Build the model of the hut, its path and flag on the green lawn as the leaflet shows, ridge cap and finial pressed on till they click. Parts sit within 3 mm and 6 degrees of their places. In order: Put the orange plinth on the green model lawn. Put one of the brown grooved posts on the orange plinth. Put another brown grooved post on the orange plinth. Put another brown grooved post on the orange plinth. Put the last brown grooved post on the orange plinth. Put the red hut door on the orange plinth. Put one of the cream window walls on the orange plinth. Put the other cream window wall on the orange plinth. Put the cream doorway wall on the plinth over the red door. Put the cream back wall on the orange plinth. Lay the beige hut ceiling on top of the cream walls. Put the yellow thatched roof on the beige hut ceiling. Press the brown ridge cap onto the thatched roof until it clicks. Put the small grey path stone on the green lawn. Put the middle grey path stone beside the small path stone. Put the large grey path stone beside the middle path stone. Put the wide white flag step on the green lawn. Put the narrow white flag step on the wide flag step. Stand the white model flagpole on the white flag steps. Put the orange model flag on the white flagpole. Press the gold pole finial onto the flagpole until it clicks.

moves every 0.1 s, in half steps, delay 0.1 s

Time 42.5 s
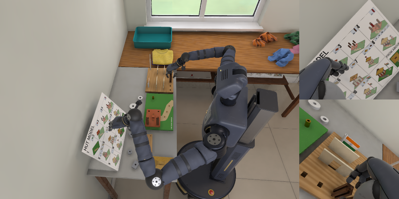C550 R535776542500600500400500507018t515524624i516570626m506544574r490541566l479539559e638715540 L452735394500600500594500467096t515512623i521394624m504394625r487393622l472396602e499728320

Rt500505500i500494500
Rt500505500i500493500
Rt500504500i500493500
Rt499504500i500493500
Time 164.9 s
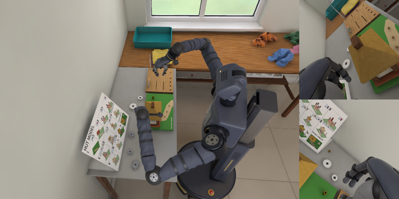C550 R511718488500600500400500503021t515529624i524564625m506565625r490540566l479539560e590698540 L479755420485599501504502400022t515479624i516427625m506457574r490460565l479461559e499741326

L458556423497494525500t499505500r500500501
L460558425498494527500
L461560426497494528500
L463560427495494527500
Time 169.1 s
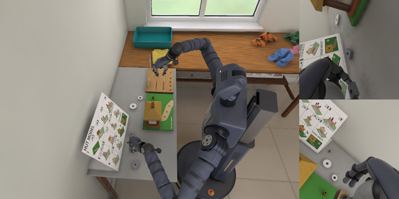C550 R511718488500600501400500503021t515529624i524564625m506565625r490540566l479539560e590698540 L461785388442581492514501401015t515475624i515434625m507456565r490459558l479460553e523745296

L533420557500508500500
L536420557500508500500
L539422557500508500500e451490550
L542426557500510500500
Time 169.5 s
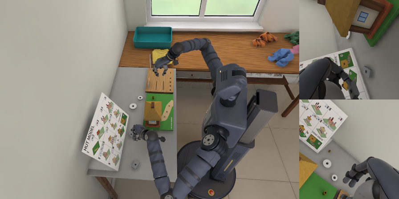C550 R511718488500600501400500503021t515529624i524564625m506565625r490540566l479539560e590698540 L468767401441581496508501400015t515475624i515434626m507456566r490458559l478460554e515746304

L546430559500510500500
L552434561500510500500
L557444564500510500500
L564454566500508500500
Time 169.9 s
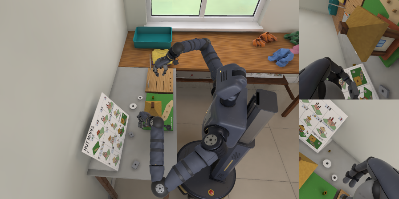C550 R511718488500600501400500503021t515529624i524564625m506565625r490540566l479539560e590698540 L480750416441581501499501400015t515475624i515434626m507456566r490458559l478460554e501742322

L571466565500508500500
L577478565500508500500
L577492565500506500500
L578508563500506500500
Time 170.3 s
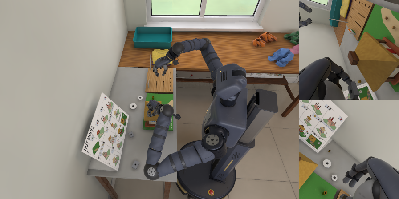C550 R511718488500600501400500503021t515529624i524564625m506565625r490540566l479539560e590698540 L494744429441581504494501400015t515475624i515434626m507456566r490458559l478460554e495740337

L577522562500506500500
L574536559501506499500
L569552553501508499500
L559570546500508500500
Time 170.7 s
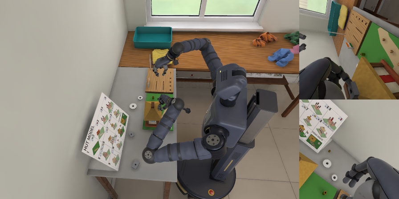C550 R511718488500600501400500503021t515529624i524564625m506565625r490540566l479539560e590698540 L511748443441581507490501401015t515475624i515434626m507456566r490458559l478460554e494742358

L543584533500508500500
L527594522500510500500
L510596510501510499500t500494499i500507499
L494594500501508499500t501492498i501508498r499500499e519540448
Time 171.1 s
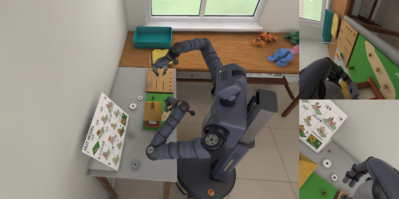C550 R511718488500600500400500503021t515529624i524564625m506565625r490540566l479539560e590698540 L521769451442581510482500402015t515475624i515434626m507456566r490458559l478460554e499756361

L489580494500506500500t501491498i501509497m500500499l500499499
L490558493500506500500t501490498i502510497m500499498r500499498l500499498
L496532496t501491498i501509498r500499498
L496512499t500495499i500505499
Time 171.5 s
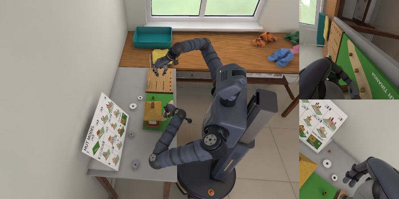C550 R511718488500600500400500503021t515529624i524564625m506565625r490540566l479539560e590698540 L519784450443581513478500402015t515475624i516434625m507455565r490458558l478459552e502760353

Lm500501501r500500501l501500501
Lm500501502r500501502
Ll501501502
hold
L499500501500502497500
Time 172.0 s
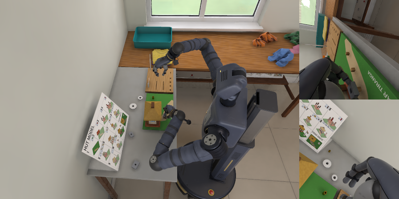C550 R511718488500600500400500503021t515529624i524564625m506565625r490540566l479539560e590698540 L519785450443581513478500402015t515475624i515434625m507456566r490458559l479459553e502761352

L499502501499502496500
L499504501
L500506500
L500508500
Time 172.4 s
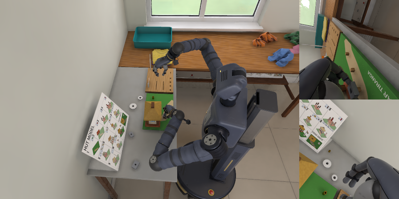C550 R511718488500600500400500503021t515529624i524564625m506565625r490540566l479539560e590698540 L519786451445582513477500403015t515475624i515434625m507456566r490458559l479460554e502760352

L500510500
L500514500
L500514500
hold
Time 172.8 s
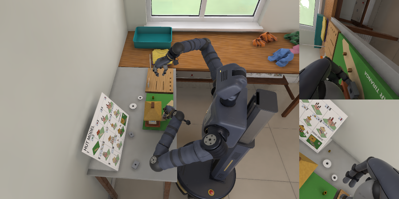C550 R511718488500600500400500503021t515529624i524564625m506565625r490540566l479539560e590698540 L519788451445582513477500403015t515475624i515434625m507456566r490458559l479460554e503762351

hold
Lt500496499i501505499
Lt500499500i500502500
Lt500501500i500499500
Lt500502500i500498500
Lt500503500i500496500
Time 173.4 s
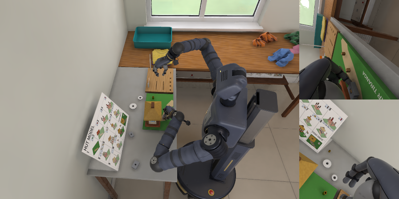C550 R511718488500600500400500503021t515529624i524564625m506565625r490540566l479539560e590698540 L519789451444582513477500403017t514477624i515433625m507456566r490458559l479460554e503762351

Lt500504500i500495500
Lt501505500i500492500m500501503r500501503l500500502
Lt501503500i500492500m500501505r500502503l500501504
Lm500500506r500502504l500501504
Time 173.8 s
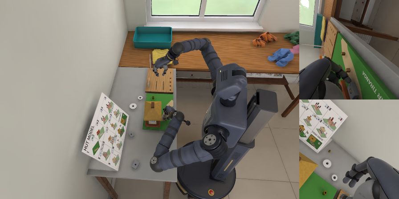C550 R511718488500600500400500503021t515529624i524564625m506565625r490540566l479539560e590698540 L519789451445582513477500403024t514481624i515427625m507457568r490459561l479460555e503762351

Li501497500m500500505r500501503
L500498500t501500500r500500504l500500502
L503482500t501495500i501504500r500499502
L506460500500498500500t501493499i501507499m500500499r500499500l501500500
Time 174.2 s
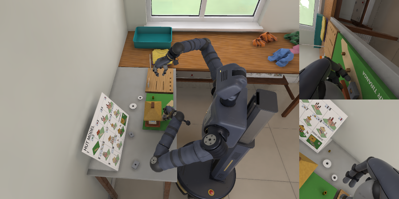C550 R511718488500600500400500503021t515529624i524564625m506565625r490540566l479539560e590698540 L519787451445582513477500403025t515480624i516424625m507457574r490460565l478461559e503761352

L514436500500494497500t500496500i500504500
L523416500499490496500t500504500i499497500m500499500r500500501l501500500
L518402493499486493500t500509501i499492501m500500501l500500501e478456558
L507398485499482490500
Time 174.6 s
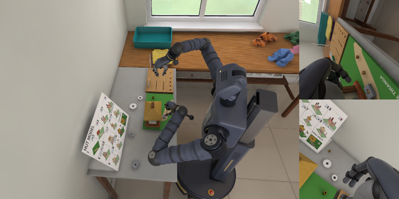C550 R511718488500600501400500503021t515529624i524564625m506565625r490540566l479539560e590698540 L523773450446584510483501402022t515478624i515426625m507456573r490460565l479461559e500758358

L489404469497480489500
L469414454497478489500
L447434443499474487500
L427456437499474487500
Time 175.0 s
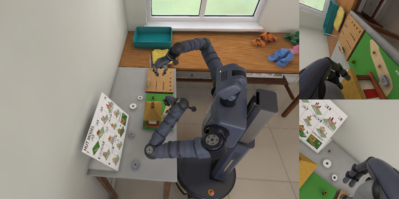C550 R511718488500600500400500503021t515529624i524564625m506565625r490540566l479539560e590698540 L519753442452588501498501400030t515485625i515421626m507457574r490460566l479461560e496747364

L416478434500474489500
L413496437502476487500
L410512442502476487500
L407524448502476490500
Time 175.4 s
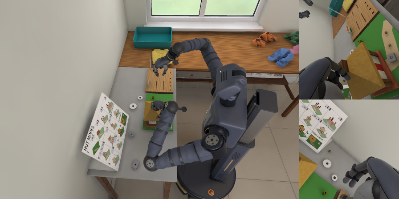C550 R511718488500600500400500503021t515529624i524564625m506565625r490540566l479539560e590698540 L501749428462592494517500402031t515485625i515421626m507457574r490460566l479461560e495745347

L409534455502478490500
L411544461503480492500
L414556469503480492500
L418566479504480490500
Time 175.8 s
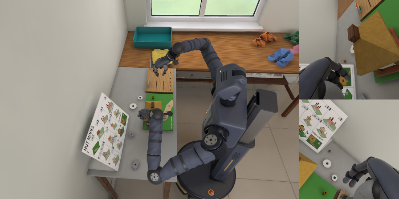C550 R511718488500600500400500503021t515529624i524564625m506565625r490540566l479539560e590698540 L479760417472596489535500406031t515485625i515421626m507457574r490460566l479461560e501750329

L424574488504482493500
L428580495503482494500
L438582502503484494500
L449578505504488496500
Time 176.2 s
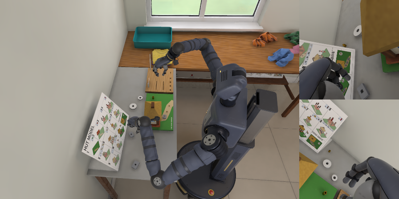C550 R511718488500600500400500503021t515529624i524564625m506565625r490540566l479539560e590698540 L464775416479597488547499412031t515485625i515421626m507457574r490460566l479461560e504755327

L466562505503492497500
L483542505501496499500
L493522504501498501500
hold
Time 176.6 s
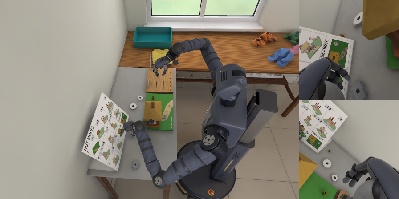C550 R511718488500600501400500503021t515529624i524564625m506565625r490540566l479539560e590698540 L458787416482598489551500414031t515485625i515421626m507457574r490460566l479461560e506760329

hold
hold
L501506499500502500500
L503514497500504500500
L501518499
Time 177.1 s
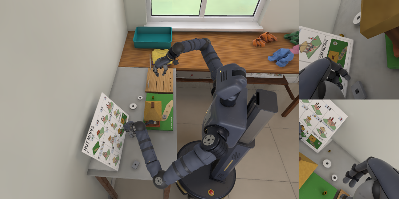C550 R511718488500600500400500503021t515529624i524564625m506565625r490540566l479539560e590698540 L458788416482598489551500414031t515485625i515421626m507457574r490460566l479461560e507760329

L500518500
L500516500
L501512501
hold
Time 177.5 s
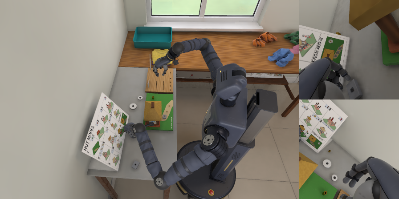C550 R511718488500600500400500503021t515529624i524564625m506565625r490540566l479539560e590698540 L458792416482598489550500413031t515485625i515421626m507457574r490460566l479461560e508762328

hold
Lt500494500i500505500
hold
Lt500494500i500506500
Lt500495500i500506500
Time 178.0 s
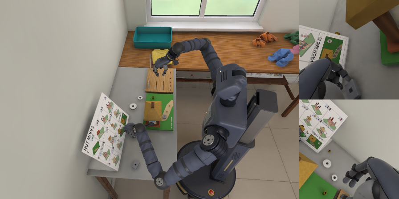C550 R511718488500600500400500503021t515529624i524564625m506565625r490540566l479539560e590698540 L458792416482598490550500413026t515481625i515424626m507457574r490460566l479461560e508762328

Lt500495500i500506500
Li500507500
L499502499t501497499i501505499
Lt501493498i501508498m500500499r500500498l500500499
Lt501488497i502512497m500500497r500500497l500500497
Ll501500497
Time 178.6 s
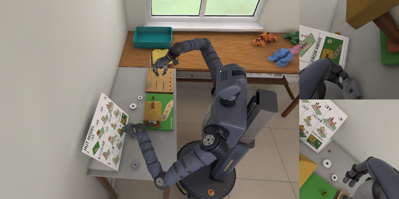C550 R511718488500600500400500503021t515529624i524564625m506565625r490540566l479539560e590698540 L458792416481598490550500413020t515478624i515429626m507457574r490460566l479461559e508762328

Lt501488498i502512497m500500497r500500497
Lm500500497r500500497l501499498
Lm500500497l500500498
Lm500500497r500500497l500500498
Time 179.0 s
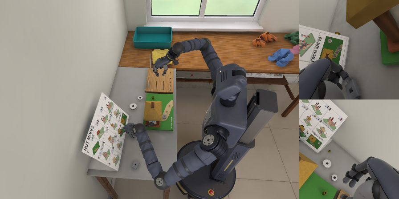C550 R511718488500600500400500503021t515529624i524564625m506565625r490540566l479539560e590698540 L458792416481598490550500413019t515478624i515430625m507457570r490460562l479460556e508762328

Lm500500497l500500498
L501498501m500500497r500499497l500499498
L506486500
L510466499500504500500t501490498i501510498m500499498l500499498
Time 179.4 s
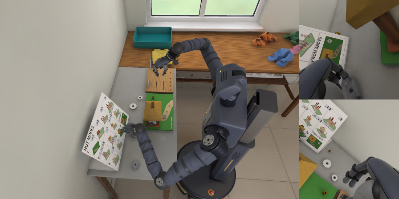C550 R511718488500600500400500503021t515529624i524564625m506565625r490540566l479539560e590698540 L458791416482598489550500413019t515478624i516430625m507457565r490459558l479459553e508762328

L524442499500508500500t500494499i500506499r499499499
L542424498500514500500t500495499i500505499m500499500r499498500
L555416499500518500500t500494499i500506499m500500501r500499501l500500501
L562416501501520499500t501492499i501507499
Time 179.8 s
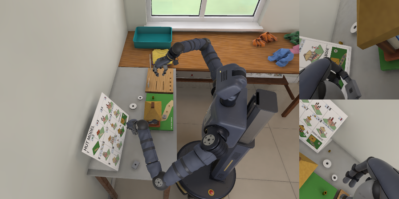C550 R511718488500600500400500503021t515529624i524564625m506565625r490540566l479539560e590698540 L465778416480598491543500410021t515478624i515429625m507456564r490458557l478459552e506758327

L568418506501524499500t501491499i501509499r500500499
L575424511499526499500t501490498i501510498m500499499l500500499
L580430517499528499500t500489498i501511498r499499498
L586440525499530499500t501488497i502512497m500499498l500499499
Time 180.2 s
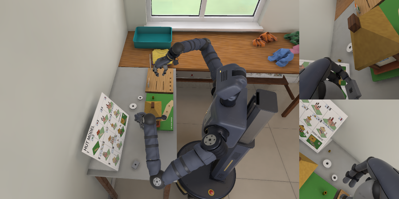C550 R511718488500600500400500503021t515529624i524564625m506565625r490540566l479539560e590698540 L483759418479598496523501403020t515478624i515429626m507455564r490458557l478459552e502750328

L590452535499532499500r500499499
L590464544500534500500
L588480551500532500500t501490498i501510498
L586494559500530497500t500491498i500509498
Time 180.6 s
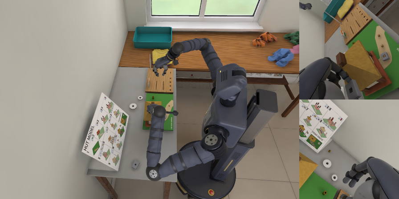C550 R511718488500600501400500503021t515529624i524564625m506565625r490540566l479539560e590698540 L500751426478598500501500400020t515478624i516430625m507455563r490457556l478458551e498748336

L580512567500528497500t500495499i500505499m500501501
L573530572500526500500m500501502r500501501l501501501
L560546573500522500500m500501503r500501502l501501502
L549556573501518499500t501493499i501507499
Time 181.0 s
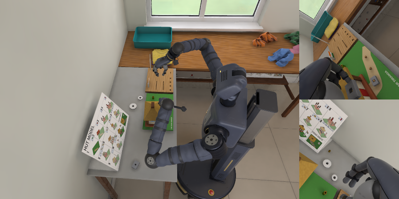C550 R511718488500600501400500503021t515529624i524564625m506565625r490540566l479539560e590698540 L517755441479598504481500402021t515478624i515429625m507456564r490457557l478459552e496750352

L535568570501514499500t501492499i501508499m500500501
L522578565501512499500t501491498i501509498m500500499r500500499l500500499
L509586555503508500500t500489498i501510498m500499498r500499498
L499584545501506501500t501488498i502512497l500499498
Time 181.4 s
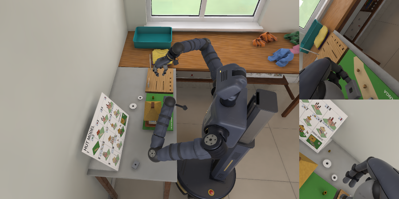C550 R511718488500600501400500503021t515529624i524564625m506565625r490540566l479539560e590698540 L524774458480598506470500405020t515478624i515430625m507456565r490458557l478459552e502760365

L494566528m500499498
L494546514
L496524504t501489498i501510498
Lt500493499i500506499
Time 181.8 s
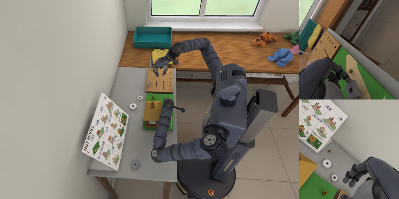C550 R511718488500600500400500503021t515529624i524564625m506565625r490540566l479539560e590698540 L524784462480598506468500405021t515478624i516430625m507455563r490457556l478458551e504764365

Lt501494499i500505499m500501502r500501501l501501501
Lm500501503r500501502l501501502
L500500500
L500500500500502497500t500494499m500500502r500500502
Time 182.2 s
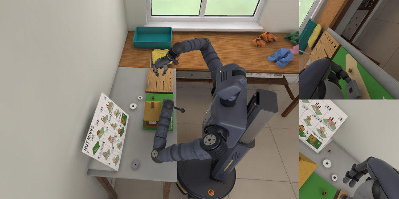C550 R511718488500600500400500503021t515529624i524564625m506565625r490540566l479539560e590698540 L523784462480598507469500405021t515478624i515429625m507456565r490458558l479459552e505764365

L499500501497502494500
L499504501
L500506500
L501508499
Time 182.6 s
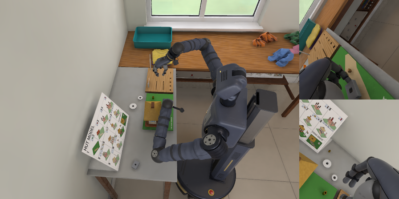C550 R511718488500600500400500503021t515529624i524564625m506565625r490540566l479539560e590698540 L523785462483598506468500405021t515478624i515429625m507456566r490458559l479459553e505764365

L500508500
L500512500
L500516500
hold
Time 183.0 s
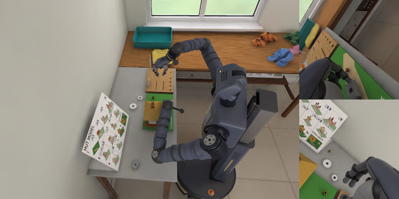C550 R511718488500600500400500503021t515529624i524564625m506565625r490540566l479539560e590698540 L523787462482598506468500405021t515478624i515429625m507456566r490458559l479459553e505765364

hold
hold
Lt500497500i500503500
Lt500501500i500501500
Lt500501500i500498500
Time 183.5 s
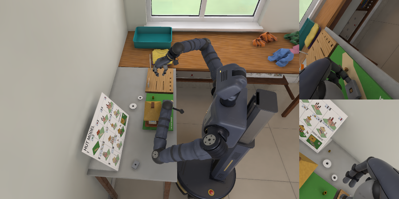C550 R511718488500600500400500503021t515529624i524564625m506565625r490540566l479539560e590698540 L523788462483598506468500405022t515479624i515429625m507456566r490458559l479459553e506765364

Lt500502500i500497500
hold
hold
Lt500502500
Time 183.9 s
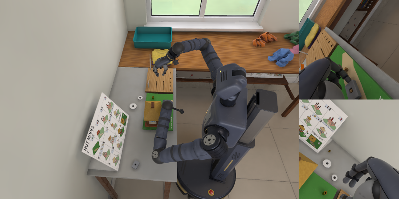C550 R511718488500600500400500503021t515529624i524564625m506565625r490540566l479539560e590698540 L523788462483598506468500405024t515480624i515427625m507456566r490458559l479459553e506765364

hold
L501492499
L503478497t500503500
L510458487499496499500t500505500i500497500
L519442473499490499500t500503500m500500502r500501501l500501501
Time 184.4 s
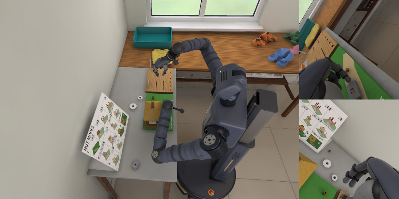C550 R511718488500600500400500503021t515529624i524564625m506565625r490540566l479539560e590698540 L524786462483598506468500405025t515481624i515426625m507455566r490458559l479459553e505765365

L516430459499484499500t500501500m500501504r500502503
L506422444500478497500t500499500m500501505r500502504l500501502
L488424433500476497500m500501505r500502503
L471432428499474496500r500500502l500500502
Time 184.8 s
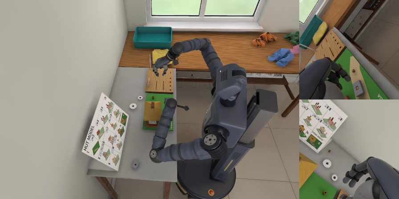C550 R511718488500600500400500503021t515529624i524564625m506565625r490540566l479539560e590698540 L527771453483599504479500402029t515484624i515424625m507456570r490460562l478460554e502760363

L457442425499472496500m499500502r500500502
L447454420499470496500l500500502
L442466417499470496500r500500502
L437476416499468496500m500500501l500500502
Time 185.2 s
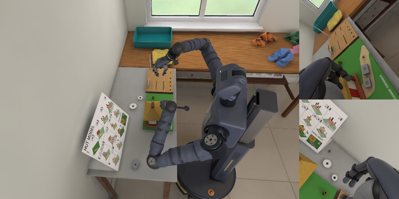C550 R511718488500600500400500503021t515529624i524564625m506565625r490540566l479539560e590698540 L518758436486599501500501400028t515483624i515424625m506457573r490460565l478460556e498754351

L436484414499468496500
L436492414499468496500l500500502
L437500416501468496500
L439506414501466496500l501501501
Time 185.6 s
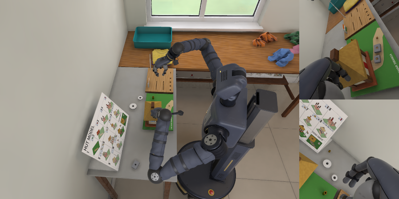C550 R511718488500600500400500503021t515529624i524564625m506565625r490540566l479539560e590698540 L504754417490599497524500403028t515483624i515423626m506457574r490460566l478460559e501751330

L442512412500464497500
L443518413500464497500
L444526412501466496500
L447532412503464497500
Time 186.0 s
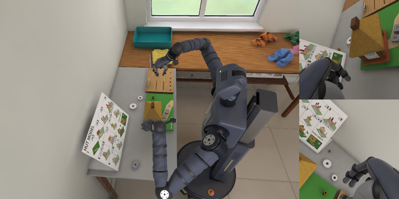C550 R511718488500600500400500503021t515529624i524564625m506565625r490540566l479539560e590698540 L490758396494600497552500415028t515483624i515423626m506457574r490460566l479461560e515748305

L452538413503464497500
L452544416503464497500
L454550419503464497500
L457558425503466497500
